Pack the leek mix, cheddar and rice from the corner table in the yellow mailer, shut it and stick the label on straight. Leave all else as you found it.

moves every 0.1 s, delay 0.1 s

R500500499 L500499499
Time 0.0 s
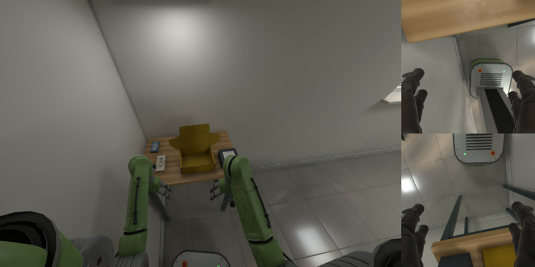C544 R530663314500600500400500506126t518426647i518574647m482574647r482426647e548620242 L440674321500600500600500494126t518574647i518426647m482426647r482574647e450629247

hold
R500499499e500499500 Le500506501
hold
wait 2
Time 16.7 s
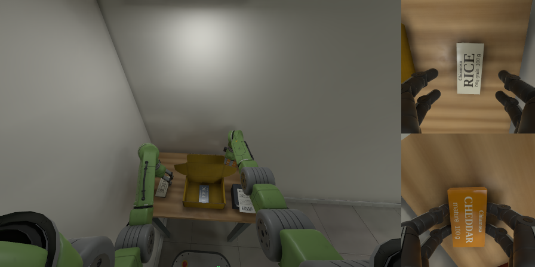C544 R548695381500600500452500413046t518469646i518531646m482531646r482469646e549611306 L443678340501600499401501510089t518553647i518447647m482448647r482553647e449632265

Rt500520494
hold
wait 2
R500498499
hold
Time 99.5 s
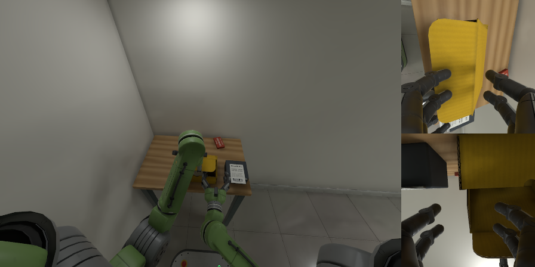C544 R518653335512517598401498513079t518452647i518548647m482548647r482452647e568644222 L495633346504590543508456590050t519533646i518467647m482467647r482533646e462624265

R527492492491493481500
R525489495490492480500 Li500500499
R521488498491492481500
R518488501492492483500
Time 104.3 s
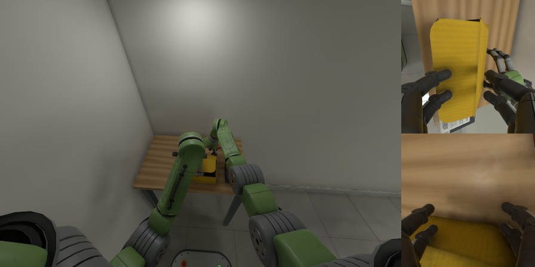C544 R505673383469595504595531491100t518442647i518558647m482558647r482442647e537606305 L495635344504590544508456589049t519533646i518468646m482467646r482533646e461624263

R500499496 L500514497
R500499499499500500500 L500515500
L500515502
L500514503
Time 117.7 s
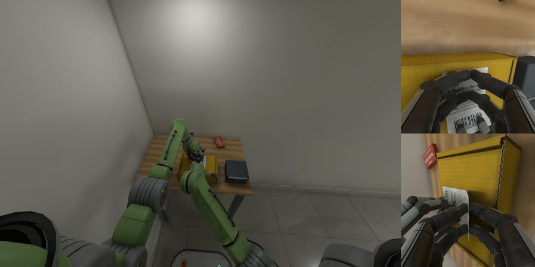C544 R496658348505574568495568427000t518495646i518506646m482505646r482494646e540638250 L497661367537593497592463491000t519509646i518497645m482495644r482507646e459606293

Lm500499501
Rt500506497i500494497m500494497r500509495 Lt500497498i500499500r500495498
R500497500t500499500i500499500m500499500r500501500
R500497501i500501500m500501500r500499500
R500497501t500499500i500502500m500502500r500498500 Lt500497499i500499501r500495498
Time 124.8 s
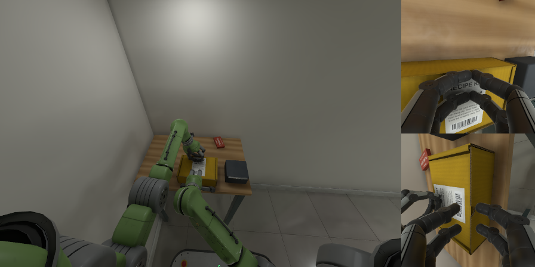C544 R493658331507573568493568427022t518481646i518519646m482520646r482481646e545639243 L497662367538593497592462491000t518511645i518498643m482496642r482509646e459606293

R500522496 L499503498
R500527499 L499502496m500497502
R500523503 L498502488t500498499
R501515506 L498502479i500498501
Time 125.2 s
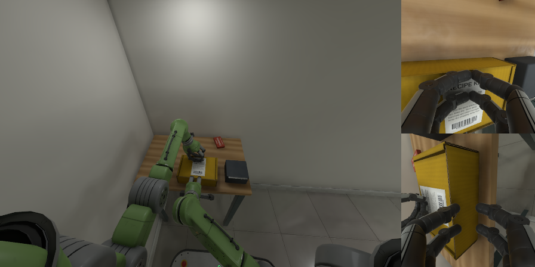C544 R493665328508573568492568427022t518481646i518519646m482520646r482481646e547640241 L497661367537593497592462491000t518511645i518497643m482495642r482508646e459606293

R501507504 L498503474t500497500
Ri500500501r500494502 L497504471t500494498i500504498m500503499r500492496
Rt500498501 L497503474499501500500t500492497i500507497m500507497r500489495
Rr500496502 L497503476t500498499i500499501m500499501r500497499
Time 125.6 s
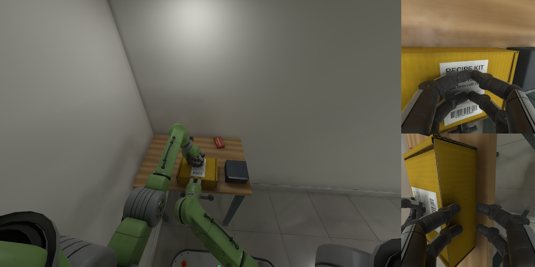C544 R493671330508573568492568427021t518482646i518519646m482520646r482483646e547641241 L496661357537593498592463491000t518509645i518496644m482494643r482507645e458608284

Rr500496501e499499501 L498502477t500499500r500498500e497506481
Rr500496501e499498501 L498502479t500507501i500490503m500490503r500507502e497509483
L499502486t500504501i500494503m500494503r500503502
Rr500496501 Lt500502501i500495503r500502501
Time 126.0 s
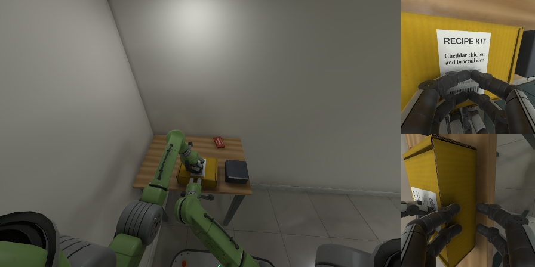C544 R493671330508573568493568427022t518481646i518519647m482520646r482482646e547641241 L495662348537593497592462490000t518511646i518496644m482493644r482508646e456611275

Rr500496501 Lt500500501i500497502m500496502
Lt500499500i500499502m500498502r500498500
Lt500497500i500500502m500498502r500497500
Rr500495501 Lm500499502r500497500
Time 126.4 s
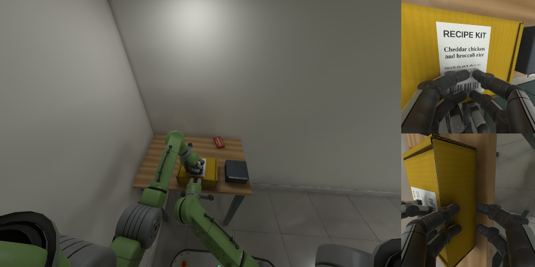C544 R493671330508573568493568427022t518481646i518519647m482520646r482482646e548641241 L495661347537593497592462490003t518513647i518494645m482491645r482510647e456611274

Lt500497500m500500501r500497499
L501505499t500496500i500499501m500501501r500498500
L501507499t500496500m500501501r500498500
L501507498t500495499
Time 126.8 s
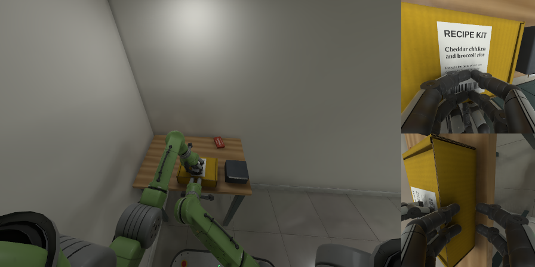C544 R493671330508573568493568427022t518481647i518519647m482520646r482481647e548641241 L495662347537593497592463490000t519510647i518497645m482494645r482508647e456611274

L501508498t500498499i500498501m500497501r500497499
Lt500496497i500502499m500501499r500493496
hold
Lm500501500r500493497
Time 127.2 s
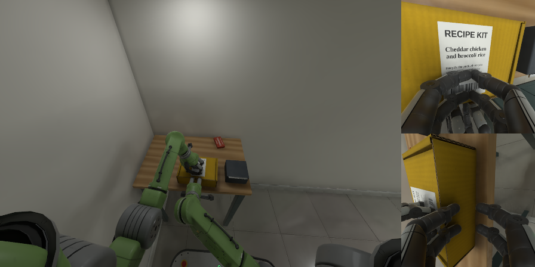C544 R493671330508573568493568427022t518481647i518519647m482520646r482481647e548641241 L495662347537593497592462490000t519510647i518498645m482495644r482508647e456612274

hold
R500499500t500498500i500502500m500502501r500493501 L501505498t500496499i500500501m500500501r500494498
R500496494499502502500t500492500i500508500m500508501r500486501 L501491498t500503500i500493502m500493502r500501499
R500492487498504504500t500487500i500513500m500513500r500479500 L501475498t500516500i500478503m500480503r500517500
R505487486497505505500t500484500i500517500m500516500r500475499 L497467499501500501500t500526500i500469501m500472501r500528500
R511484490496506506500t500483500i500518500m500518500r500483499 L491470497502500502500t500523500i500472500m500475500r500527500
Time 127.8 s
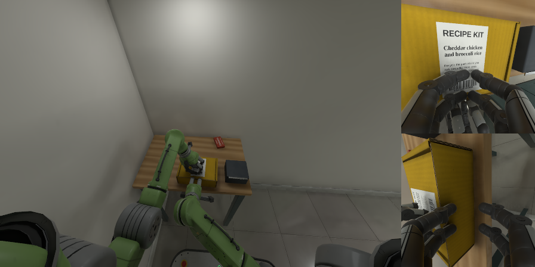C544 R493669326507574567489567427036t518473647i518526647m482526647r482469647e548641239 L495657346537593496592463490008t518515647i518490646m482488646r482510646e456609273

R520478499494510508500t500482500i500519500m500518500r500487500 L480475494506500504500t500512500i500483500m500485500r500516500
R528473507492514511500m500514500r500494500 L468479493510500506500i500493500
R532471513490517514500 L462482493512501507500
R533472518488520515500 L460483493512501508500
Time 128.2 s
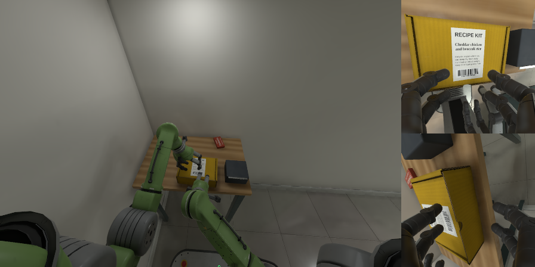C544 R501661326506581559470558424079t518452647i518547647m482547647r482451647e549638239 L486646345532595506594469487056t518536647i518464647m482465647r482535647e454608269

R532473523488522514500 L466486494510500507500
R531476527487524513500 L475490495507500506500t500499500i500501500
R531481530487524512500 L486494497
R532487532487524511500 L495498499501500502500
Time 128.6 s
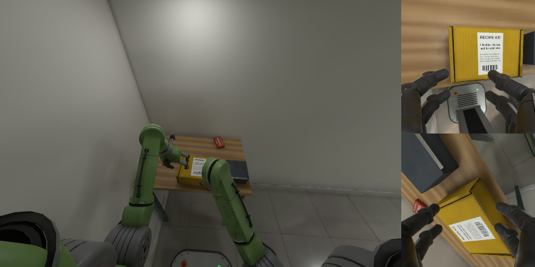C544 R515650335503591541435533431083t518450647i518549647m482550647r482450647e543633251 L472640343523595520597480483057t518536647i518464647m482464647r482536647e452612261

R534492533487525510500
R536496533488524508500
R536498533489522506500e509473538 Le500512506
R535499531490519505500e510472536
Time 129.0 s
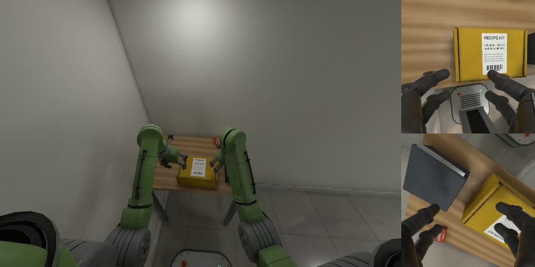C544 R528646347500597524413512452083t518450647i518550647m482550647r482450647e543623270 L470639343521595521597482483055t518536647i518464647m482464647r482536647e452612260

R529499525493514503500
R522499519497509501500
R512500509499505500500
R504499502
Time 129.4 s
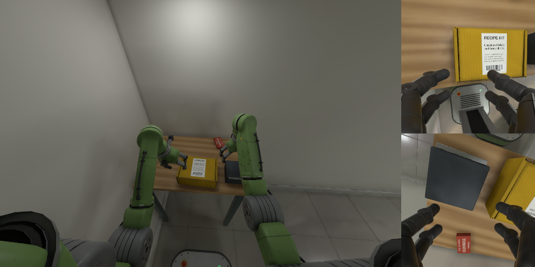C544 R542647360498600509403500476083t518450647i518550647m482550647r482450647e547615283 L470640343521595521597482483055t518536647i518464647m482464647r482536647e452616261

hold
hold
hold
hold
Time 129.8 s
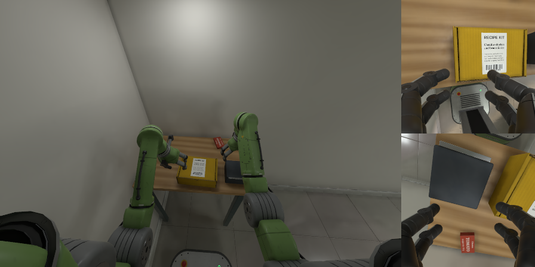C544 R543647361498600510402500478083t518450647i518550647m482550647r482450647e547615284 L470640343521595521597482483055t518536647i518464647m482464647r482536647e452616261

R499500499
hold
R499499499
hold
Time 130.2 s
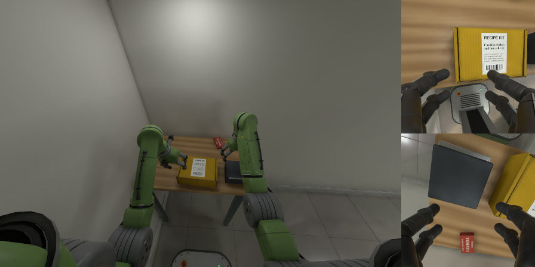C544 R543647361498600510402500478083t518450647i518550647m482550647r482450647e547615284 L470640343521595521597482483055t518536647i518464647m482464647r482536647e452616261

hold
hold
B502501500
B511504500
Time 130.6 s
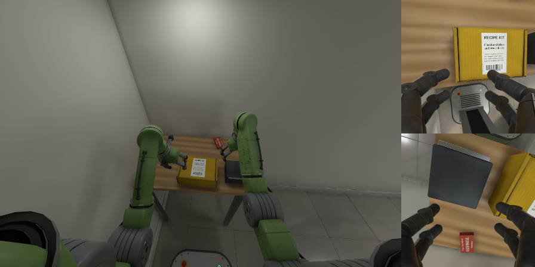C544 R543647361498600510402500478083t518450647i518550647m482550647r482450647e547615284 L470640343521595521597482483055t518536647i518464647m482464647r482536647e452616261

B523509500
B534513500
B541516500
B544517500
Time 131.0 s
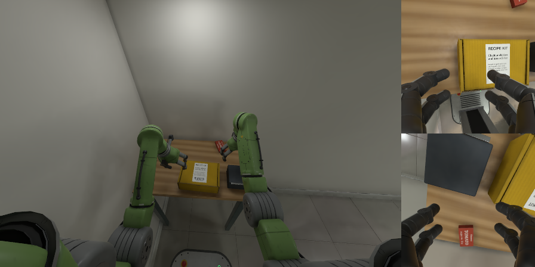C543 R542647363498599510402500478083t518450647i518550647m482550647r482450647e547615284 L470640344521595522597482483055t518536647i518464647m482464647r482536647e452616261

B544517500
B539515500
R501497494 B531512500
B519507500
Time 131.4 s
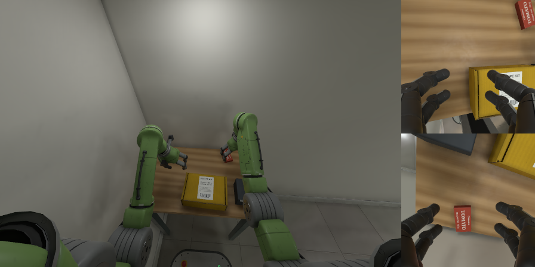C544 R543647360498600509402500478083t518450647i518550647m482550647r482450647e548615280 L470641342522595521597482483055t518536647i518464647m482464647r482536647e453616257

hold
hold
hold
hold
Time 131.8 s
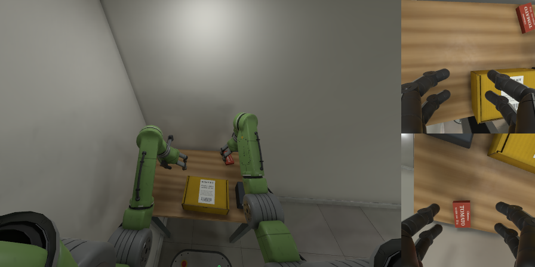C544 R543647361498599510402500478083t518450647i518550647m482550647r482450647e547615283 L470640342521595521597482483055t518536647i518464647m482464647r482536647e452616260

hold
hold
hold
hold
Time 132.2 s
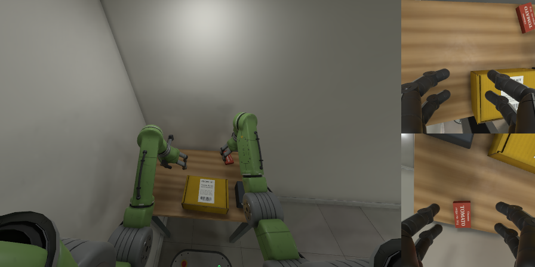C544 R543647361498600509402500478083t518450647i518550647m482550647r482450647e547615284 L470640343521595521597482483055t518536647i518464647m482464647r482536647e452616261

hold
R501508507
R502521519
R503531529
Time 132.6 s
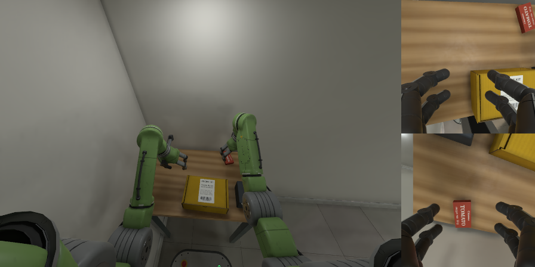C544 R543650365498600509403500478083t518450647i518550647m482550647r482450647e547616286 L470640343521595521597482483055t518536647i518464647m482464647r482536647e452616262

R504534534501500501500
R503529529
R502521519
R501510508
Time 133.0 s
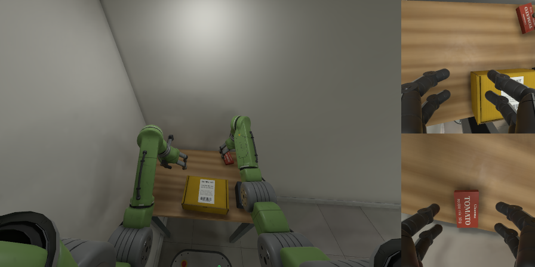C544 R544664376497600509403499478083t518450647i518550647m482550647r482450647e548617294 L470640343521595521597482483055t518536647i518464647m482464647r482536647e452616260

R500502501
R500499499502500500500
hold
hold
